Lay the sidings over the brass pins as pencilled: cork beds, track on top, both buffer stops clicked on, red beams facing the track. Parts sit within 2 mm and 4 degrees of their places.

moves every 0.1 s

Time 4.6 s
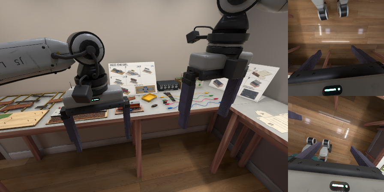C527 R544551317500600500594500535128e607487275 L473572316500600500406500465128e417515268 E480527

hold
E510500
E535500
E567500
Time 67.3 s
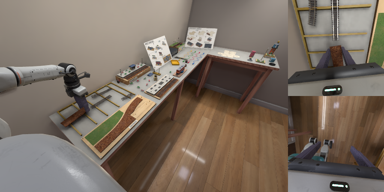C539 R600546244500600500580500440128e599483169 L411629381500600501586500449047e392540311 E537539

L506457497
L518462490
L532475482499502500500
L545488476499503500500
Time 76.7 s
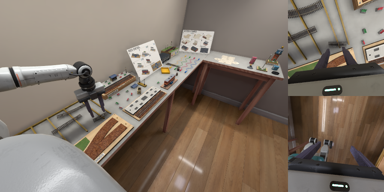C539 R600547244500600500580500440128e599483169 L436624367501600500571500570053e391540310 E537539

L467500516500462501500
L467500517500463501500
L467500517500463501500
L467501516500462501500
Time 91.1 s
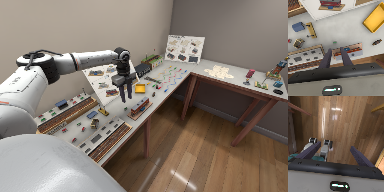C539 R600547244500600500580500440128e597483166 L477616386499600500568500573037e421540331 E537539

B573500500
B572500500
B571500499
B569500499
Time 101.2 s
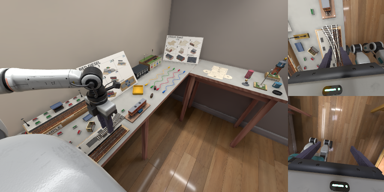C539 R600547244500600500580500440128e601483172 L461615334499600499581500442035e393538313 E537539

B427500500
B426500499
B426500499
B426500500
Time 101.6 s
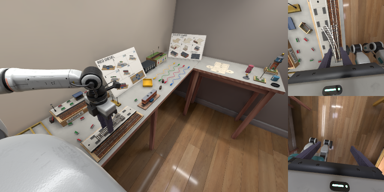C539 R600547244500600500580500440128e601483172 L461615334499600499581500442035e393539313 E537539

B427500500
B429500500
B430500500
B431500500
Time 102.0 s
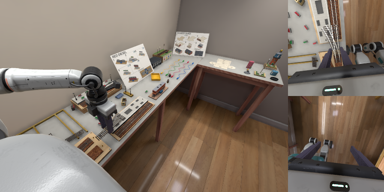C539 R600547244500600500580500440128e601483172 L461615334499600499581500442035e393538313 E537539

B433500500
B436500500
B438500500
B441500499
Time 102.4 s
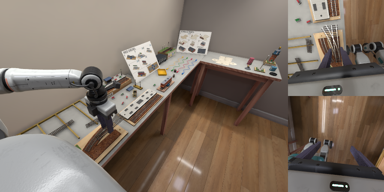C539 R600547244500600500580500440128e601483172 L461615334499600499581500442035e393538312 E537539

B445500499
B448500500
B452500500
B456500500
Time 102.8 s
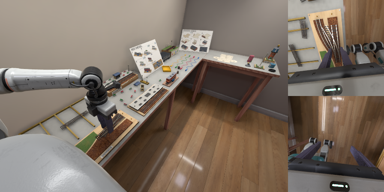C539 R600547244500600500580500440128e601483171 L461615334499600500581500442035e393539312 E537539

B460500500
B464500500
B468500500
B473500500
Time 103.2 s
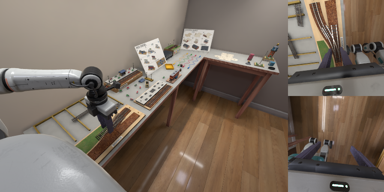C539 R600547244500600500580500440128e600483170 L461615334499600500581500442035e392539311 E537539

B478500500
B483500500
B488500500
B493500500
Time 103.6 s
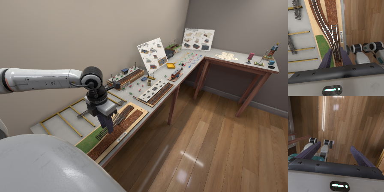C539 R600547244500600500580500440128e599483170 L461615334499600500581500442035e391539310 E537539

hold
hold
L495505495
L491513490501499500500
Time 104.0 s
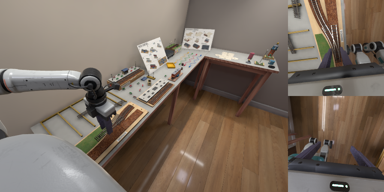C539 R600547244500600500580500440128e599483169 L460617332499600500581500442035e390538309 E537539

L491525490
L494534494
L497532497
L499523499
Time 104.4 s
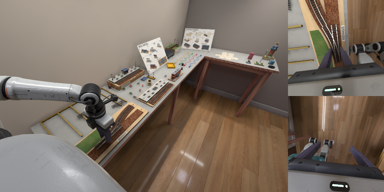C539 R600547244500600500580500440128e599483169 L457630330499600500582501442035e390539308 E537539

L500511500
hold
L500500500
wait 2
L501501501500500499500
L501503502
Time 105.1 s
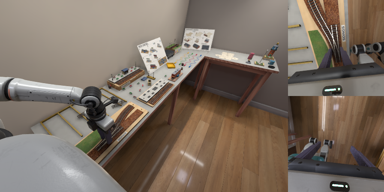C539 R600547244500600500580500440128e599483169 L458632330500600500582500442035e390539309 E537539

L500504501
L501504500
L501504500
L500503500
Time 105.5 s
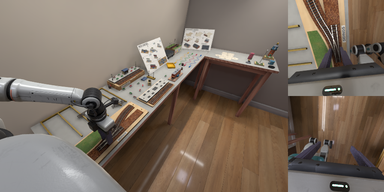C539 R600547244500600500580500440128e599483169 L458634330500600500582500443035e391539310 E537539

L499502500
hold
L500500500
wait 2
L500500500500500500510
L500500500500500500509
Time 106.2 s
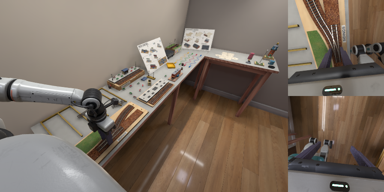C539 R600547244500600500580500440128e599483169 L458634330500600500582500442035e391539310 E537539

hold
hold
hold
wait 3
L500493500
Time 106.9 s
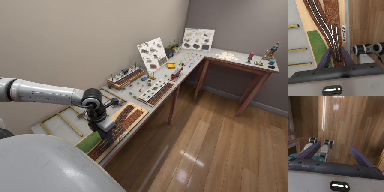C539 R600547244500600500580500440128e599483169 L458634330500600500582500443044e391539310 E537539

L499486501
L494480506
L488478514
L477484525
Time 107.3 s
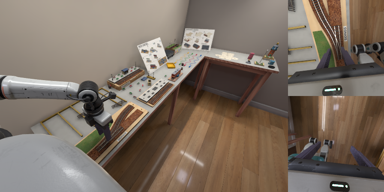C539 R600547244500600500580500440128e599483169 L455626333500600500582500442044e388538306 E537539

L468493534
L464498539
L463500540500501500500e496501495
L462500540e499503498
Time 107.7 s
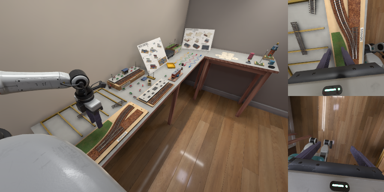C539 R600547244500600500580500440128e599483169 L440624349501600500582499442044e385536302 E537539

L462500540
L462500541
L463500540500501501500
L466500537
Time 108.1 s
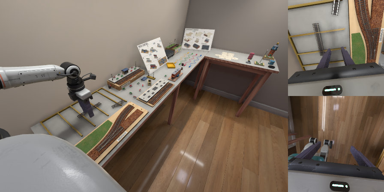C539 R600547244500600500580500440128e599483169 L423624367501600499581499442044e387537304 E537539

L469500533
L477500525
L485500516
L493500508
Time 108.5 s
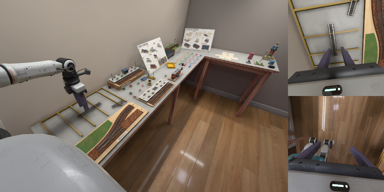C539 R600547244500600500580500440128e599483169 L413624378500600499581499441044e390538309 E537539

hold
hold
hold
hold
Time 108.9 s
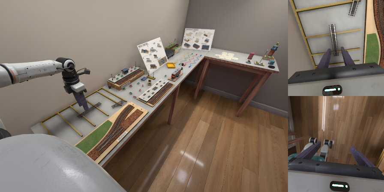C539 R600547244500600500580500440128e599483169 L413624378500600499581500441044e391538309 E537539

L503500506501501500494
L506502512501502500500
L507509513
L506517510500501500500
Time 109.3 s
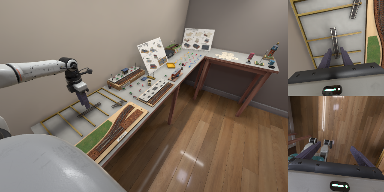C539 R600547244500600500580500440128e599483169 L414626382500600500580500440038e393540313 E537539

L503519506
L500517502
L500510500
hold
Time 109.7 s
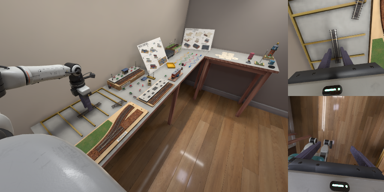C539 R600547244500600500580500440128e599483169 L415633384500600500579500439038e396541315 E537539

hold
hold
hold
L500504500
L500507500
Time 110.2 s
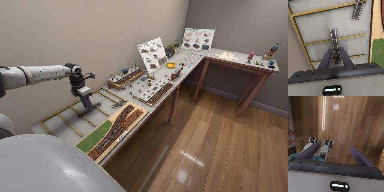C539 R600547244500600500580500440128e599483169 L415634384500600500580500439038e396541315 E537539

L500508500
L500506500
L500503500
L500501500
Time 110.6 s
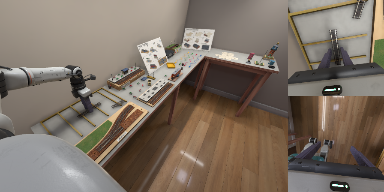C539 R600547244500600500580500440128e599483169 L415636384500600500580500439038e396542316 E537539

hold
hold
hold
L500500500500500500486
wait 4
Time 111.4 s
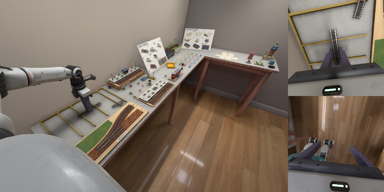C539 R600547244500600500580500440128e599483169 L415636384500600500580500439027e396542316 E537539

hold
hold
L500500500500500500495
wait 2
L500493500
L501485500
L507476498
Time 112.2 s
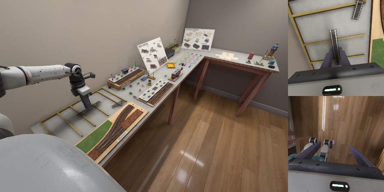C539 R600547244500600500580500440128e599483169 L416631384500600500579500439027e396541315 E537539

L515473495
L530480491
L545490488
L552497486
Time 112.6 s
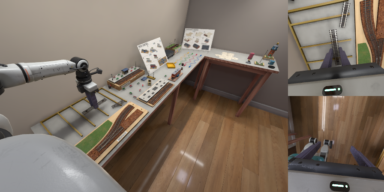C539 R600547244500600500580500440128e599483169 L431624380500600501580501439027e395540315 E537539

L554500485
L554500484e513502513
L555500485e516501516
L555500485500499500500e520500518
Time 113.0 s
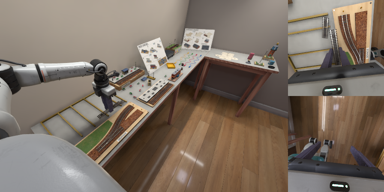C539 R600547244500600500580500440128e599483169 L455624373500600501580501440027e401542320 E537539

L555500485e523503518
L554500484
L552503485
L544508488500500499500
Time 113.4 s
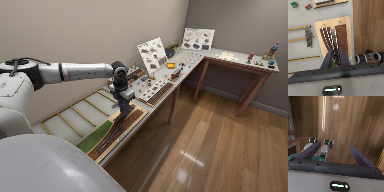C539 R600547244500600500580500440128e599483169 L478625367499600501580501440027e413543329 E537539

L533513491
L518516495
L505516498
L500510500
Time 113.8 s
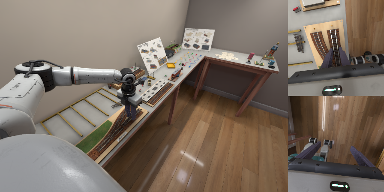C539 R600547244500600500580500440128e599483169 L485631365500600501580501440027e419546332 E537539

hold
hold
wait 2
L501501501500499500500
L501503502500499501500
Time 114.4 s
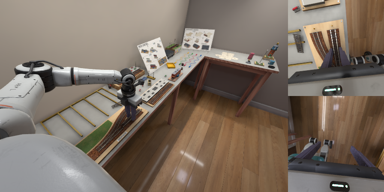C539 R600547244500600500580500440128e599483169 L485632365500600501581500441027e419547332 E537539

L501504502
L500504501
L500504500
L500503500
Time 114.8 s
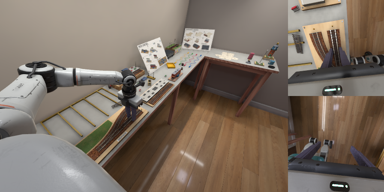C539 R600547244500600500580500440128e599483169 L485634365499600501581501441027e420547333 E537539

L500502500
hold
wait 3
L500500500500500500510
L500500500500500500509
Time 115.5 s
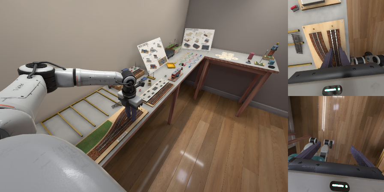C539 R600547244500600500580500440128e599483169 L485634365499600501581501441027e420547333 E537539

hold
hold
hold
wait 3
L500493500
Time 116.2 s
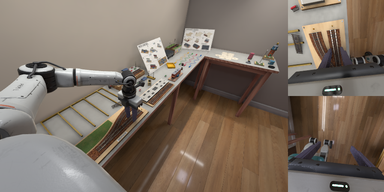C539 R600547244500600500580500440128e599483169 L485634365499600501581501441036e420547332 E537539

L499485501
L494479507500501500500
L485478513499504500500
L474485524499507500500
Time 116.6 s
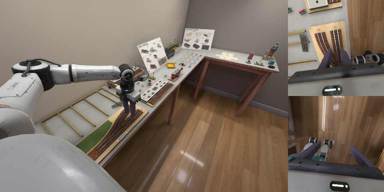C539 R600547244500600500580500440128e599483169 L482626368499600500579501439036e418545332 E537539

L465493532500510500500
L460499536500511500500
L459500537500511500500
L462500535500510500500e499496500
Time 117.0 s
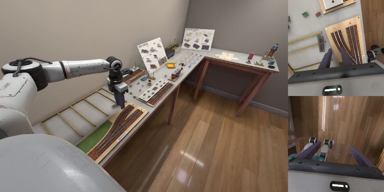C539 R600547244500600500580500440128e599483169 L465624383500600500569500427036e414544330 E537539

L466500531500510500500
L475499524500508500500
L483500515501505500500
L492500507
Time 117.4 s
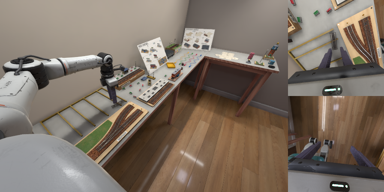C539 R600546244500600500580500440128e599483169 L454624394500600499560499420036e415543330 E537539

hold
hold
hold
hold
